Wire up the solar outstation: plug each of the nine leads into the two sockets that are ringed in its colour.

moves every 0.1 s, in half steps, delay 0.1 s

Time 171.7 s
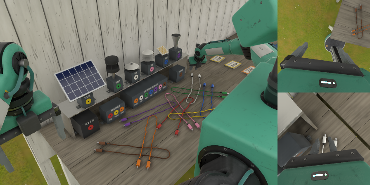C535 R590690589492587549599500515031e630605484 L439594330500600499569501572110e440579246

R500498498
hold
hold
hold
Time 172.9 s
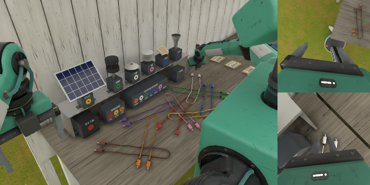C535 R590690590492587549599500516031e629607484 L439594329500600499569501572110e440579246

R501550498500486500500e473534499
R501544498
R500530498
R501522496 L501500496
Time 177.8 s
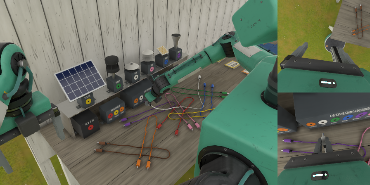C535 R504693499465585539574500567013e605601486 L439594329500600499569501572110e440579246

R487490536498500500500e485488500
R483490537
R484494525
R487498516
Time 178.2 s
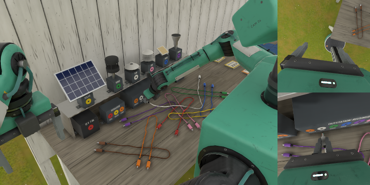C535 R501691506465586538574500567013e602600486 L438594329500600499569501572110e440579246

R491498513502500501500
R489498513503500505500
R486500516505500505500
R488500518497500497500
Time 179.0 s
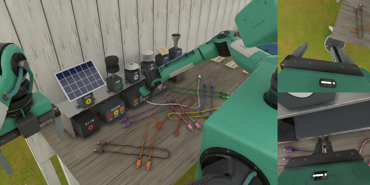C535 R498691510466586537574500567013e598600485 L439594329500600499569501572110e440579246

R493502512500500500500
R500502506502500500500
R504500499508500506500
R506500499
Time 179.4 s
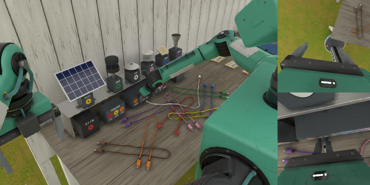C535 R497691510465585538574500567013e599600485 L438594329500600499569501572110e440579246

hold
hold
hold
R503500497500500502511
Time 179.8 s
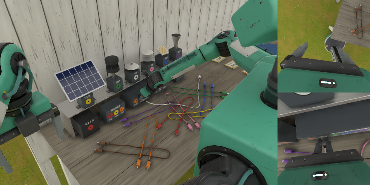C535 R497691510463584540574500568013e599600486 L438594329500600499569501572110e440579246

hold
hold
hold
R506494499
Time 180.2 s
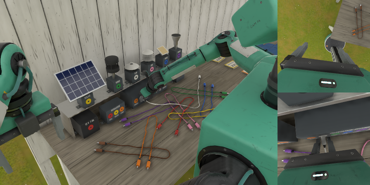C535 R498691509463584540574501568024e600600485 L439594329500600499569501572110e440579246

R520476489500502500500e515484502
R542458485500504500500e538472505
R566462508500510500500e557474504
R588476539500518500500e566488502
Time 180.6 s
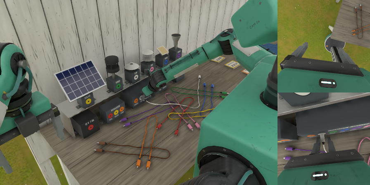C535 R503686508463584541575501566024e608596486 L438594329500600499569501572110e440579246

R602488569500526500500e572494500
R610496581500530498500e571498496
R613498589498534499500e567500495
R611496585498536499500e558498493
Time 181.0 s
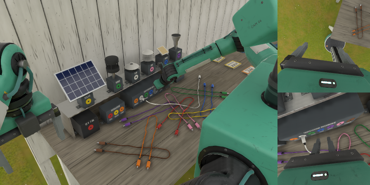C535 R525684522472584546586500551024e624595485 L439594329500600499569501572110e440579246

R613496587500538498500e552500493
R612496585500538498500e548500492
R615496586498540499500e539500492
R612496585498540500500e532502494
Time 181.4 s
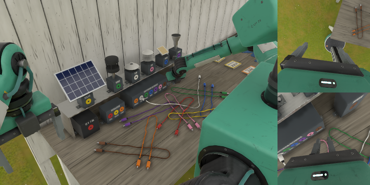C535 R549684541487585551597500525024e635595483 L439594329500600499569501572110e440579246

R610496583500538500500e523502494
R612496583500538498500e517504496
R612494583498538499500e511506495
R610496581498536499500e505508497
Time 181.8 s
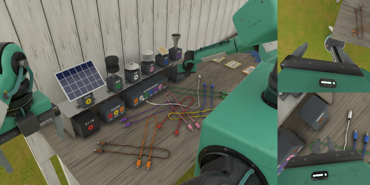C535 R572683559502586551600500496024e640595482 L439594329500600499569501572110e440579246

R604496577500530500500e498508500
R597498572500526500500e490510502
R580506562500520500500e481514505
R560516549500516500500e471518507
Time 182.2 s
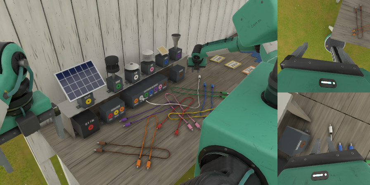C535 R594683575512587548597500475024e639597482 L439594329500600499569501572110e440579246

R537526530502510500500
R517530516
R508520506
hold
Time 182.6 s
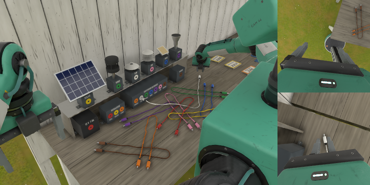C535 R601690582515587548595500469024e635601483 L439594329500600499569501572110e440579246

R499496496500500500500
hold
R500500498
R501522496500498500500
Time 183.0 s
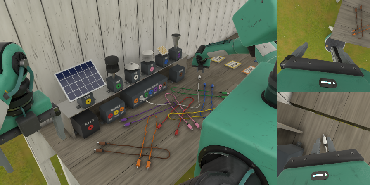C535 R601690582515587548595500469024e635601483 L439594329500600499569501572110e440579246

R502542493500496500500
R502550493500496500500
R501544496
R499530496
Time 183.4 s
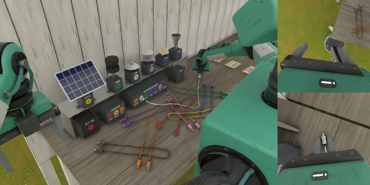C535 R601698581514587548596500472024e632606483 L439594329500600499569501572110e440579246

R500518498
R501508498
hold
hold
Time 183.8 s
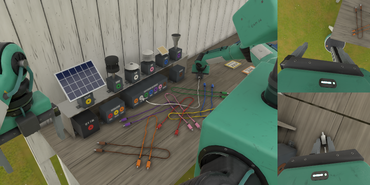C535 R601702581514587548596500472024e631608483 L439594329500600499569501572110e440579246

R501502498500500500476
hold
hold
hold
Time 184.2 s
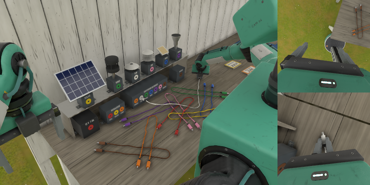C535 R601702581514586548596500471013e631608483 L439594329500600499569501572110e440579246

hold
hold
R499474496
R491446490500496498500
R475426475500492500500e531454498
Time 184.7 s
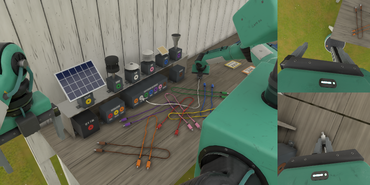C535 R600699581514586548596500472013e634605483 L439594329500600499569501572110e440579246

R454426458500486500500e530450496
R431438439500480500500
R413454427500476500500
R404464421500474500500
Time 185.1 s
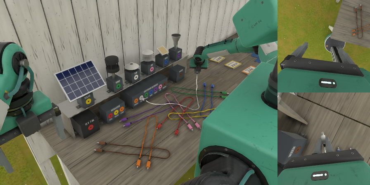C535 R589685571508586550599500484013e641596482 L439594329500600499569501572110e440579246

R401468420500470500500
R400470416500468500500e494484500
R402472416500468500500e488484503
R402472416500466500500e483484504
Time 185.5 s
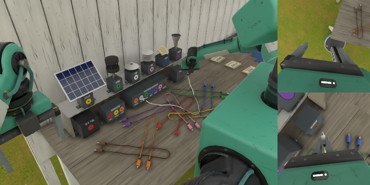C535 R568679555498586551600500505013e641593482 L439594329500600499569501572110e440579246

R400472416500466502500e477486506
R400472416500466502500 Le500496500
R400474416500466500500
R400474416500466500500
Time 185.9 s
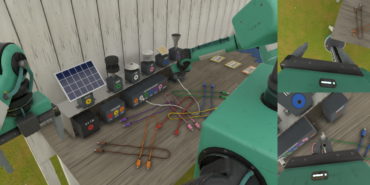C535 R546673537485586549595500530013e635590483 L439594329500600499569501572110e440578246

R404476415498468500500
R403472418499468502500
R404472415500470502500e440490509
R407474418500474500500e436488508
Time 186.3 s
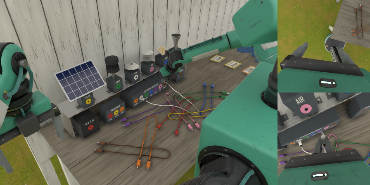C535 R525668520473586544586500551013e625588485 L439594329500600499569501572110e440579245

R415474425500478500500e429486506
R424476435500480500500e439486503
R436476450500484502500e447490501
R448478476500490502500e452494500
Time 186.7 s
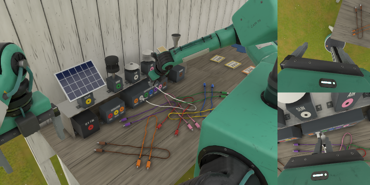C535 R507663505467586540576500564013e613586486 L438594329500600499569501572110e440578245

R460480498500494500500e463494499
R475486508e473496499
R486492512e485500500
R494498508500500502500e492504500
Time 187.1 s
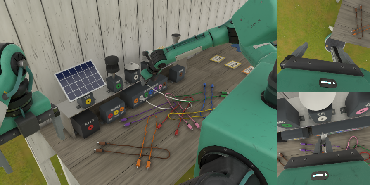C535 R500660504465586538574500567013e607585486 L438594329500600499569501572110e440579245

R497498505e494498500
Re494500500
hold
hold
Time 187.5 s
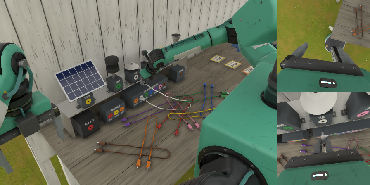C535 R499660505465585539574500567013e607585486 L439594329500600499569501572110e440579245

hold
R496492517
R488488534
R484490535
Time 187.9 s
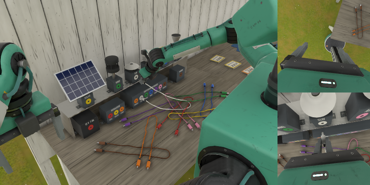C535 R497659509465585538574500567013e606585486 L439594329500600499569501572110e440579245

R486496524
R487498516500500500500
R488498511
R489498513503500503500
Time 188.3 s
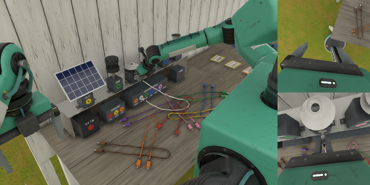C535 R494659513465586538574500567013e603585485 L439594329500600499569501572110e440579245

R487500516505500505500
R487498516497500497500e472496497
R487498516489500490500
R486500518500502500500
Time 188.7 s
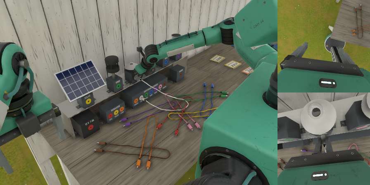C535 R493658514468588535574500567013e599585485 L439594328499600499569501572110e440578245

R486504518514500513500
R489502515508500508500
R493500512498500500500
R497500505500500502500
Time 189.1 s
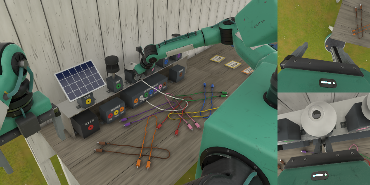C535 R492659515466587537574500567013e599585485 L439594329500600499569501572110e440578246

R504500499508500506500e513496501
R503500497508500506500
R503498497
hold
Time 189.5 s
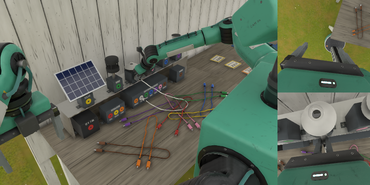C535 R492659515464585540574500567013e601584485 L438594329500600499569501572110e440578245

hold
R501498498500500502511
hold
hold
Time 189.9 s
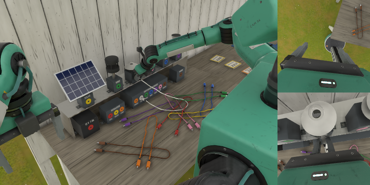C535 R492659515464584540574500567024e601584485 L438594329500600499569501572110e440578245

hold
R506496499
R520478491
R538462488500502502500
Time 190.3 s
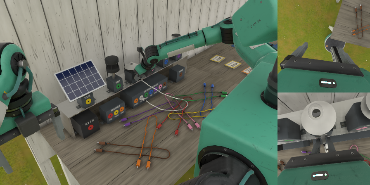C535 R494657514464584540574500567024e603584485 L438594329500600499569501572110e440578245

R559470514500508500500e546486501
R577492544500516500500e552498501
R594504563500522500500e564506500
R609508563500524498500e569506497
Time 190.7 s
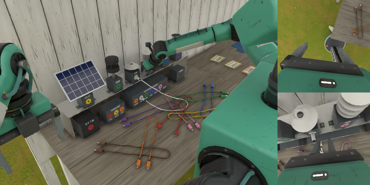C535 R508654521467584543580500559024e615583485 L439594329500600499569501572110e440578245

R621506560500528498500e575504493
R621504554498530499500
R623502553498532500500
R622504551500534498500
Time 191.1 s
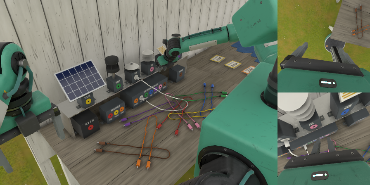C535 R537656535479585549592501538024e633584483 L439594329500600499569501572110e440579245

R624504551500536498500e564508484
R622504549498536499500e558506483
R624506549498536500500e557510481
R623512547500534500500e553512480
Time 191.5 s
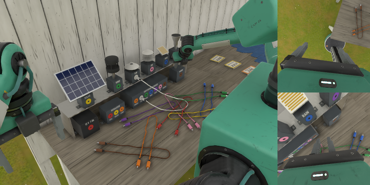C535 R560657544491586551599501516024e647587479 L439594329500600499569501572110e440578245

R623520545500534498500
R621528539500534498500
R615544531498532500500
R607560522498530500500
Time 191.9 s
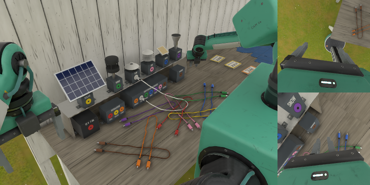C535 R585664553504586550600500492024e657591475 L439594329500600499569501572110e440579246

R588574513500526498500
R565582502500522498500e495512503
R543578499500516500500
R529566501500512500500
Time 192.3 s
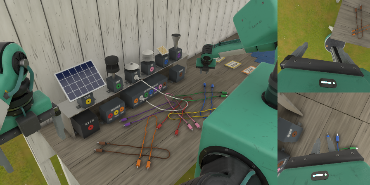C535 R600681555512587548597500475024e659594474 L439594329500600499569501572110e440578246

R521554501500508500500
R513538503
R504520501
hold
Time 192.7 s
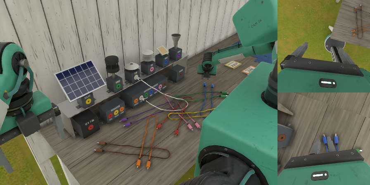C535 R603690556514587548596500472024e656596476 L439594329500600499569501572110e440579245

R500496498
hold
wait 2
R499498496
R497496497
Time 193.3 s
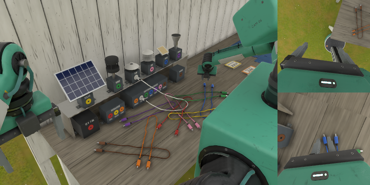C535 R603690556514587548596500472024e656596476 L439594329500600499569501572110e440579245

hold
hold
hold
R501522498500494500500
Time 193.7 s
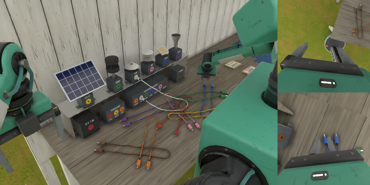C535 R603690556514587548596500472024e656596476 L439594329500600499569501572110e440579245

R503544495500486500500
R505552495500488500500
R503544497
R501532498
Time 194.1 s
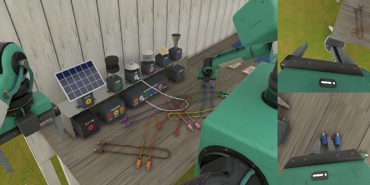C535 R603699555511587549598500479024e654599477 L439594329500600499569501572110e440579245

R501520498
hold
R501502498
hold
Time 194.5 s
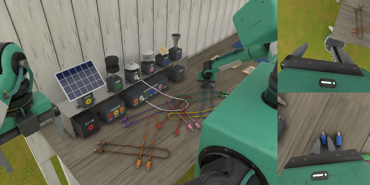C535 R603702555511587549598500479024e652600477 L439594329500600499569501572110e440578245

R501502498500500500476
hold
hold
hold
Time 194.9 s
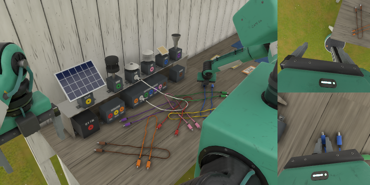C535 R602702555510586549598500479013e652600477 L439594329500600499569501572110e440579245

hold
hold
R501470496
R497438495500496498500
R483406490500490500500
